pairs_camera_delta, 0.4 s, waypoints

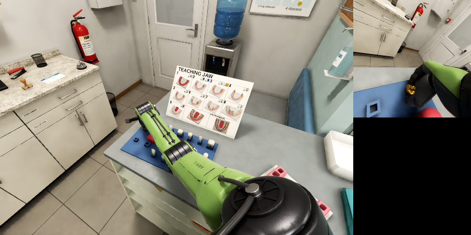R -177 53 895, 2 74 68, -31 -64 71, 33, tips 15 22 124, 23 70 125, 6 70 125, -10 40 66. Base. Head -42 42. Camera 663, 0 -74 -67

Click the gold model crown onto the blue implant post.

position x=+0 y=+0 z=+0 rotation rx=+0.0 ry=+0.1 rz=+0.0 grip=-11 thumb thumb_x=+0 thumb_y=+3 thumb_z=+0 index index_x=+0 index_y=-6 index_z=+0 middle middle_x=+0 middle_y=-7 middle_z=+0 ring ring_x=+0 ring_y=+0 ring_z=+0 | base forward=+0 left=+0 turn_left=+0.0
